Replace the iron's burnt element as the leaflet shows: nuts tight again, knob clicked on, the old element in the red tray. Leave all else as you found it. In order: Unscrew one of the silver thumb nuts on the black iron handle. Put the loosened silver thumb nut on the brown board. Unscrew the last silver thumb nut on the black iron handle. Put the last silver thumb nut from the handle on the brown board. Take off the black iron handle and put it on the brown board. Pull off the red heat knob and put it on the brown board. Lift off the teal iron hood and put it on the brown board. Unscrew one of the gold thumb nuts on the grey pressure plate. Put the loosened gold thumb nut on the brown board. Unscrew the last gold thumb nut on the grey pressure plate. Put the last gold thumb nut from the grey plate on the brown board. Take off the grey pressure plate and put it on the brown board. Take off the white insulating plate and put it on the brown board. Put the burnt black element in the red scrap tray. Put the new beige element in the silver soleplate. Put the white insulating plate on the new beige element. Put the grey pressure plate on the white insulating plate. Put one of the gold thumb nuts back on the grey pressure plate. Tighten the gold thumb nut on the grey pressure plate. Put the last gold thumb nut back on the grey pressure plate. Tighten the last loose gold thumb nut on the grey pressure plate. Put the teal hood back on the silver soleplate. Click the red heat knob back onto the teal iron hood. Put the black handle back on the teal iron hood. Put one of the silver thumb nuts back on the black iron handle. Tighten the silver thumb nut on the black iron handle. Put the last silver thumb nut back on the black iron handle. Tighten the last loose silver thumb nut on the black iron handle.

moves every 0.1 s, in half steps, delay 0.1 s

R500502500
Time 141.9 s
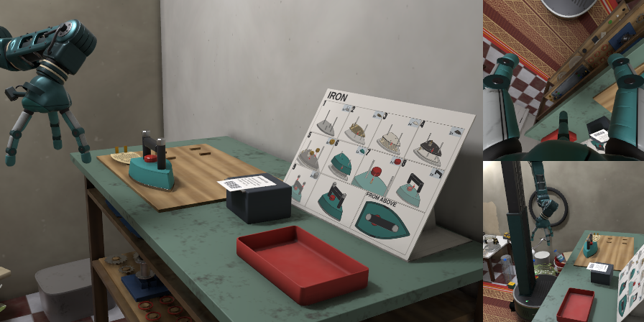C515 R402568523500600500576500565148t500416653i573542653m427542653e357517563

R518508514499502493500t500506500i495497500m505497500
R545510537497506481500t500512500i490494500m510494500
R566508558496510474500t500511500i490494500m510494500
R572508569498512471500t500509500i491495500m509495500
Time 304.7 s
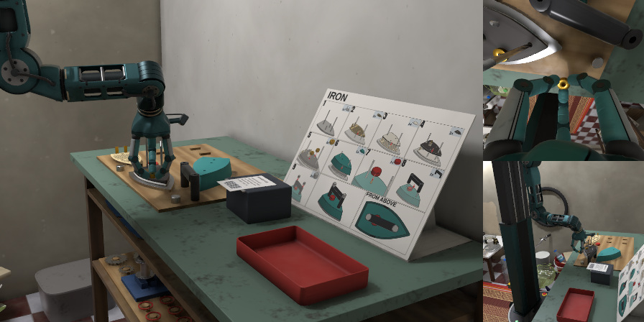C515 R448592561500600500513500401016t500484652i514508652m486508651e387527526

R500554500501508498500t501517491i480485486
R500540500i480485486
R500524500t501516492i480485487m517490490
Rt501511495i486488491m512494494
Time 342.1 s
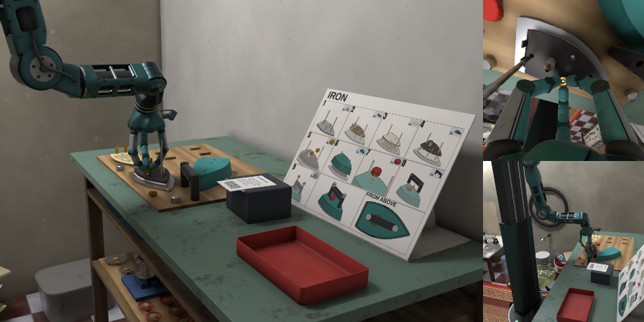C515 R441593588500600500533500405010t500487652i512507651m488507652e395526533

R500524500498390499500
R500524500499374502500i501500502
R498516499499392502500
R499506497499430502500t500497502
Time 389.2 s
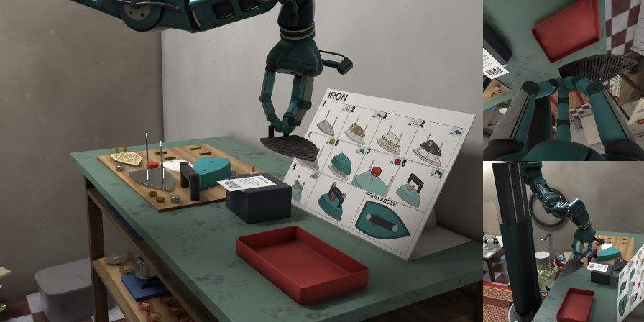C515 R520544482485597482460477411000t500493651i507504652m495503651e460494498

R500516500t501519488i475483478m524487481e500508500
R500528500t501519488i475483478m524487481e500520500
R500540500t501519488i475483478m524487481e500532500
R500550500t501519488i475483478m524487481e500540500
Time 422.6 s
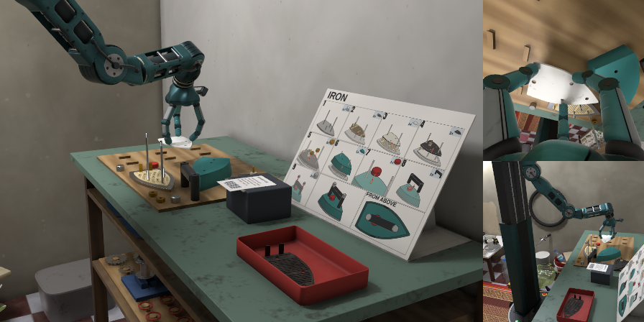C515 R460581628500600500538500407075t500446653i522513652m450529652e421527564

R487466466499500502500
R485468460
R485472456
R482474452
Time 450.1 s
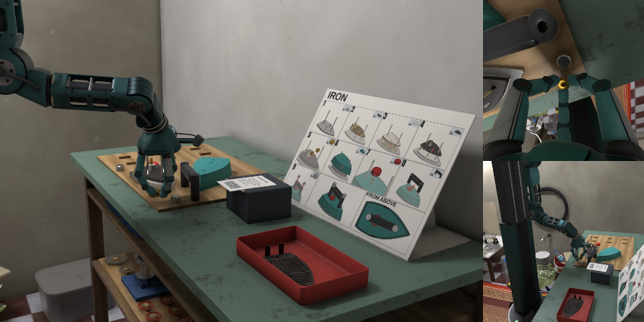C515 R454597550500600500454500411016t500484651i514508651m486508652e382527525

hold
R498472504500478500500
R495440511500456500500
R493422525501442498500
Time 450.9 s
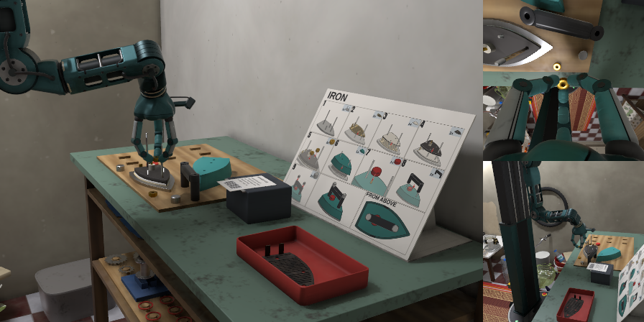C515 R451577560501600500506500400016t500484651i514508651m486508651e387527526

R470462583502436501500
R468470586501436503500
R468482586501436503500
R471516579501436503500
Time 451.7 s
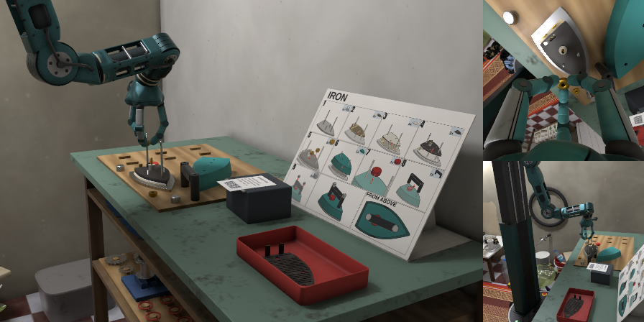C515 R441578588500600500582500442016t500484651i514508651m486508651e401524538

R500558500500470500500
R500534500500484500500
hold
hold
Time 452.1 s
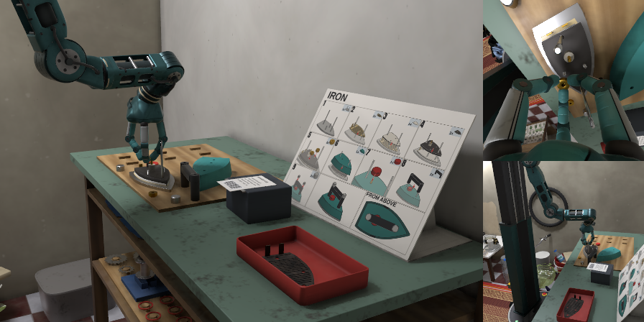C515 R440587588500600500591500458016t500484651i514508651m486508651e404523541

hold
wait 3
R503516499
R503526499
R503530499
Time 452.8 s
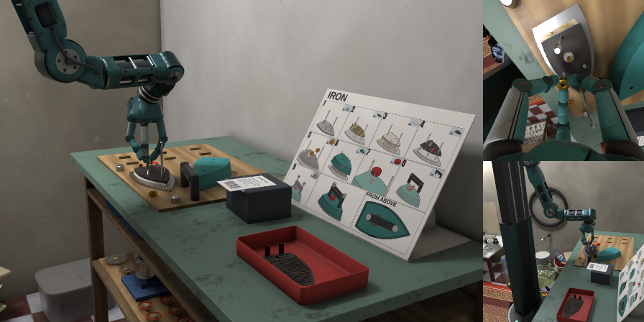C515 R441588588500600500591500458016t500484651i514508651m486508651e405523541

R503530499
R503524499
R500520500
R500518500
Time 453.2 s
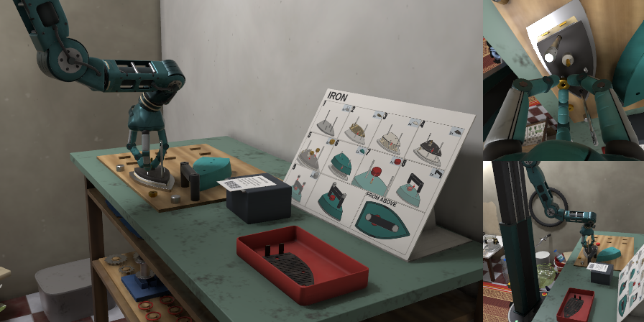C515 R441592588500600500591500458016t500484651i514508651m486508651e406522542

R498518499
R500514500
R500512500500506500500
R500510500500538500500
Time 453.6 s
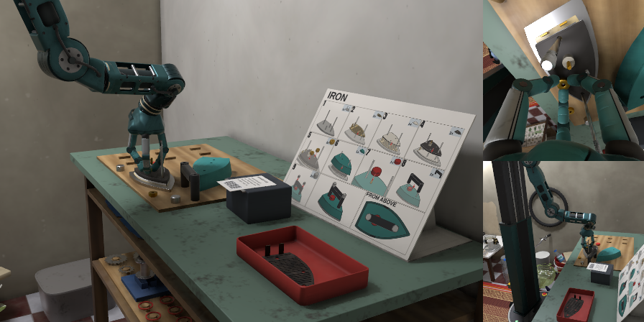C515 R441595588500600500591500458016t500484651i514508651m486508651e406522542

R501506498501574498500
R501506498501596498500
R501508498500594500500
R502506501502560501500
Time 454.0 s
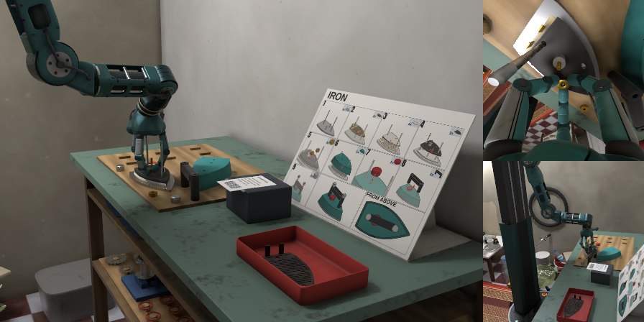C515 R441595588500600500565500424016t500483651i514508651m486508651e400524537

R502506501502524501500
hold
hold
Rt500510495i486492492m514492492
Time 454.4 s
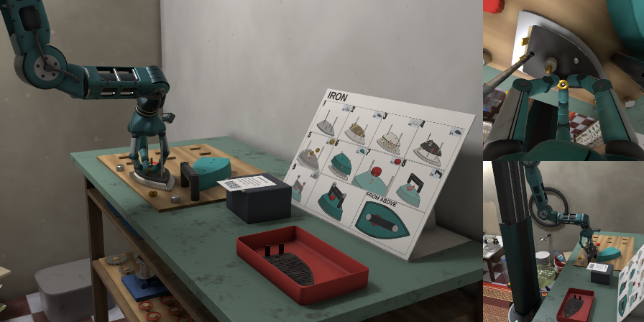C515 R441595588499600500542501409016t500484651i514508651m486508651e396525534

Rt500504499i495497498m505497498
R501506498498494499500t500499500i501500500m499500500
R501502498498458499500t500499500
R500496500500418500500i501500500m499500500
R500492500500398500500
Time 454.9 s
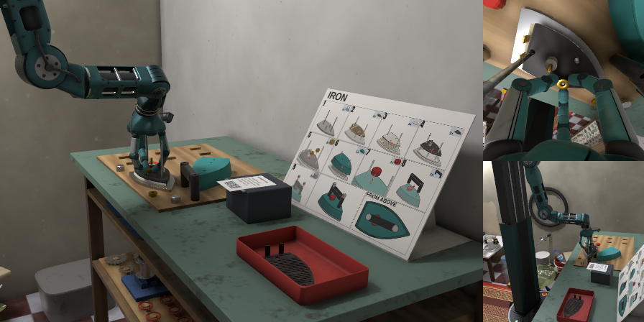C515 R441595588500600500552499415020t500481652i515509652m485509652e398525535

R500490500500402500500t500501499
R500496500499436502500
R498502499499474502500t500499500i501501500m499501500
R498506499t500498501i502501500
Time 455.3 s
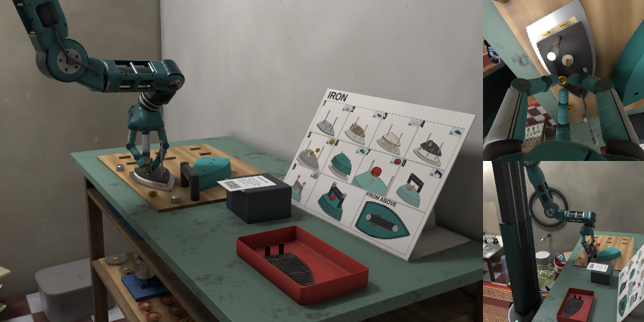C515 R441592588501600501592500462019t500482651i516509652m484509652e405522542

Rm498501500
Rt500501501i498499501m501499501
R500506500499498502500t500504501i497498501m503498501
R500508500500496500500t500505500i496498500
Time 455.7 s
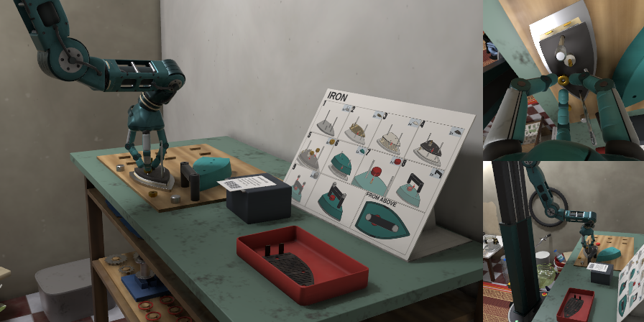C515 R441592588500600500593500464022t500480652i517510652m483510652e406522542

R502516501500490500500t500501499i498499499m502499499
R500524500500494500500t500509496i488493494m512493494
R500520500500538500500t500512494i484491491m516491491
R501516498500590500500t500507498i492495497m509495496
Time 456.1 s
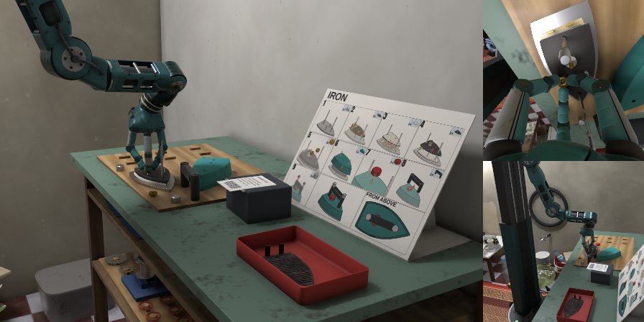C515 R441593588500600500595500468013t500485651i512507651m487508652e407521543

R499518497500620500500t500502500i496498499m506497498
R498518499500622500500t500503499i495497497m506496497
R498508499500588500500i494496497m507496497
R497498501499540502500t500504498i493496496m508495496
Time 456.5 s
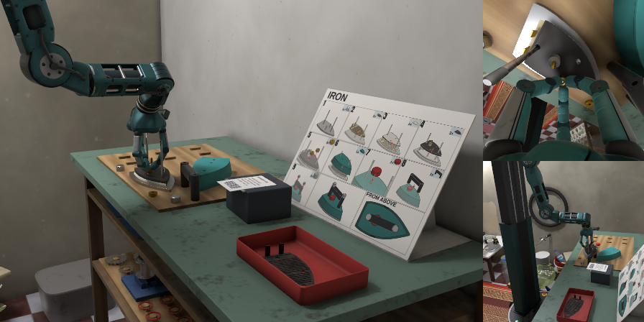C515 R441593588501600500550500414008t500488651i510506651m489507651e397525535

R499496502499472502500t500506497i491495495m509495495
R500498500500412500500i490494494m510494494
R500500500503382499500t500507496i489494493m511494493
R500502500502382501500t500508496i488493493m512493493
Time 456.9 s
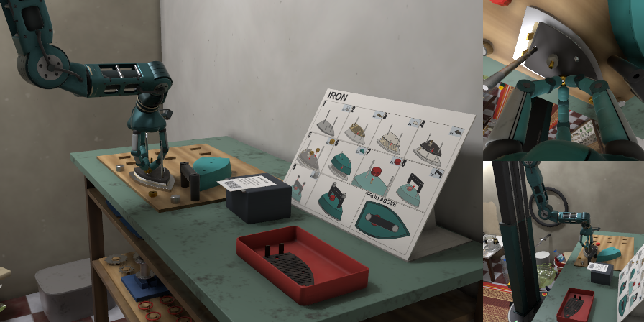C515 R441593588500600499560499420007t500488651i510506651m489506651e399525536

R500512500499414502500t500509496i487492492m513493492
R498522499499460502500t500510495i486492491m514492491
R498524499500530500500i485491490
R498524499500590500500t500511494i484491490m516491490
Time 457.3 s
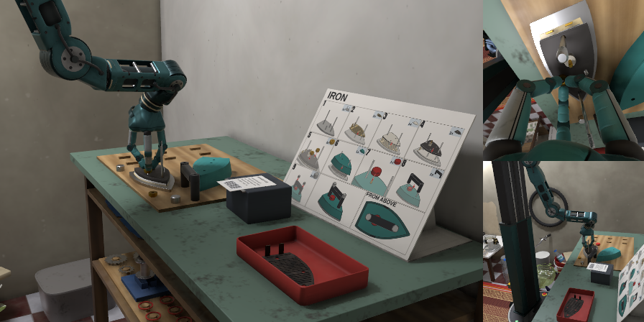C515 R441593588500600500595500468007t500488651i510506651m489506651e407521543

R498522499500622500500t500512493i483490489m517490489
R498520499499622502500t500513493i482490488
R499510502499590502500m518490488
R499500502i481489487m519489487
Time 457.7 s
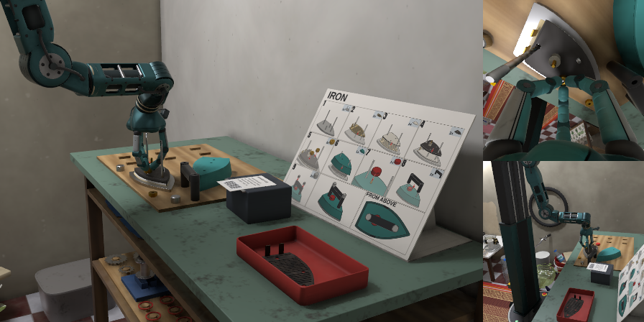C515 R441593588501600500551500414007t500488651i510506651m489506651e397525535

R500500500500472500500
R500500500502414501500
R500500500502384501500i482490488m517490488
R500502500502382501500
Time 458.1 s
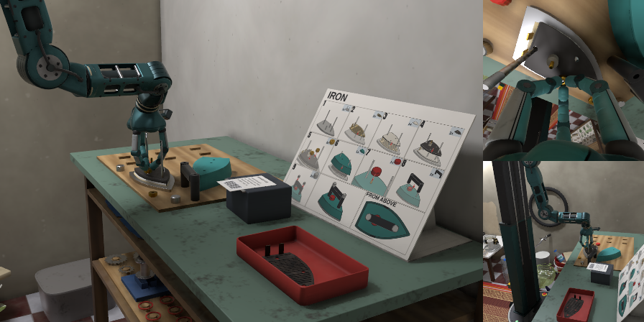C515 R441593588500600500568500427007t500488651i510506651m489506651e402524538

R500510500500414500500t500511494i484491490m516491490
R498520499
R498524499500532500500m515491490
R498524499500590500500t500510494i485491490
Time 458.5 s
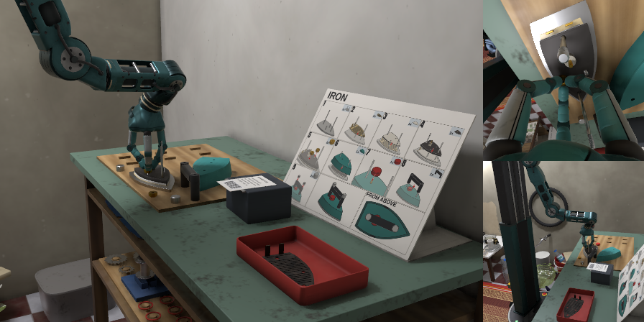C515 R441593588501600500595500468007t500489651i510506651m489506651e407521543

R500524500499622502500
R500520500499622502500t500512494i483490489m516490490
R500510500499590502500t500515492i479488486m520488486
R500500500t500517490i476486483m523486483
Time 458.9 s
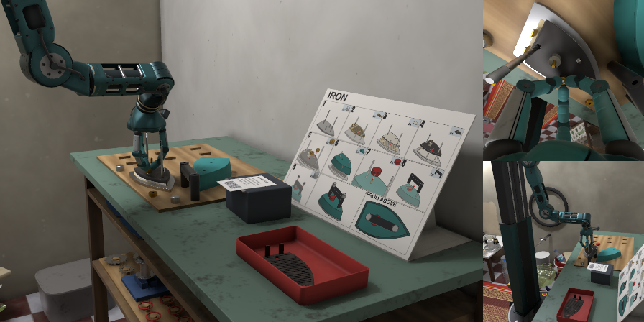C515 R441593588500600500551500414007t500488650i510506651m489506651e398525535

R500500500500472500500i477487483
R500500500503414499500t500515491i478488485m521488485
R500500500502382501500t500514492i480489486m519489486
R500502500502382501500t500513493i481489488m518489488
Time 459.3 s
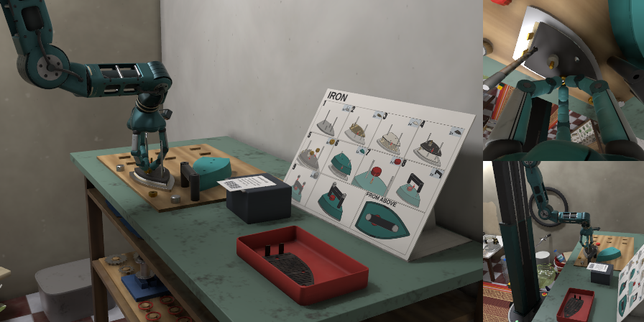C515 R441593588500600499560499420007t500489651i510506651m489506651e398525536

R500512500500416500500t500512493i482490488m517490488
R498520499499462502500t500511494i483490489m517490489
R498524499500532500500i484491490m516491490
R498524499500590500500
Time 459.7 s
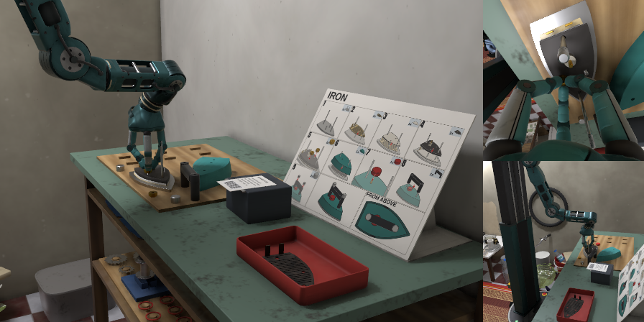C515 R441593588500600500595500468007t500489651i510506651m489506651e407521543

R498524499499622502500t500510494m515491490
R500522500499622502500
R500512500499588502500
R500502500500542500500t500513493i482490488m518490488
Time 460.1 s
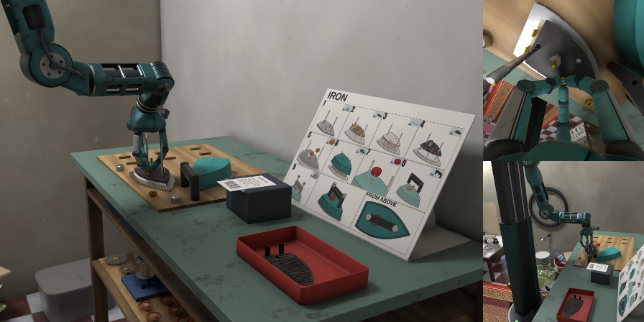C515 R441593588500600500551500414007t500489651i510506651m489506651e398525535

R500500500500474500500t500514492i480489486m520489486
R500500500502414501500
R500500500502382501500m519489487
R500502500502382501500
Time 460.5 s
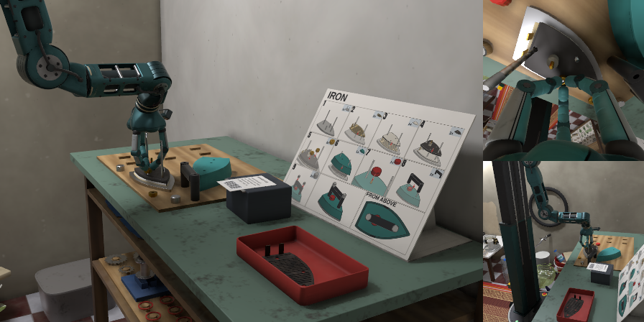C515 R441593588500600499560499420007t500489651i510506651m489506651e398525536

R500512500500416500500t500513493i481489487
R498520499499462502500
R498524499500530500500
R498524499500590500500
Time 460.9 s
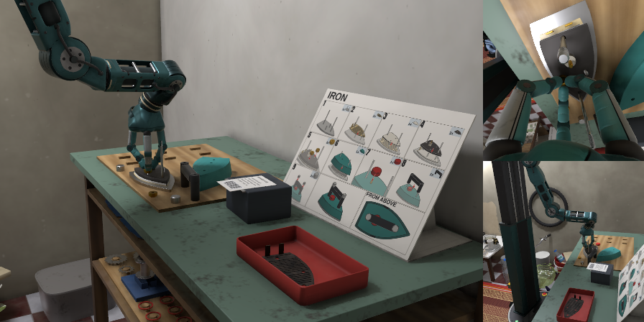C515 R441593588501600500595500468007t500489651i510506651m489506651e407521543

R499524497499622502500
R500522500499622502500
R500512500499590502500
R500502500502544501500
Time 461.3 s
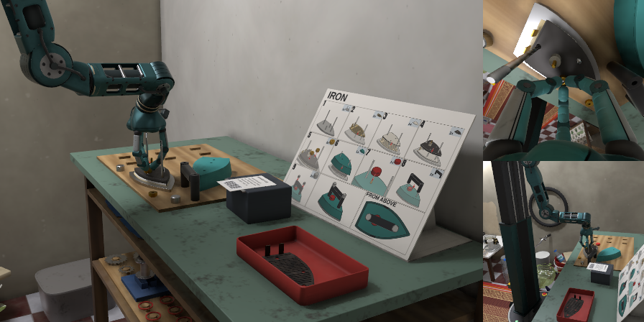C515 R441593588500600500551500414007t500489651i510506651m489506651e398525535

R500500500500474500500
R500500500500422500500i482490488m518490488
R500500500502432501500t500512494i483490489m517490489
R500500500502470501500
